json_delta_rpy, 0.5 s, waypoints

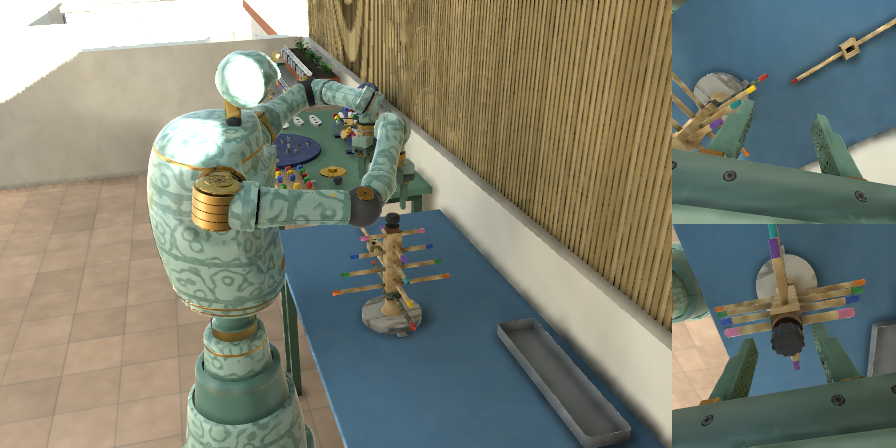R 435 89 345, -1 0 -100, 95 32 -1, 56. L 375 305 358, -1 0 -100, 48 88 0, 58. Base. Camera 376 -1483 1058, -5 90 -44, 100 4 -3

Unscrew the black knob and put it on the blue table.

{"right": {"position": {"x": 4.1, "y": -10.2, "z": -8.8}, "rotation": {"roll": -1.1, "pitch": -1.5, "yaw": -30.1}}, "left": {"position": {"x": 0.0, "y": -0.1, "z": 0.1}}}
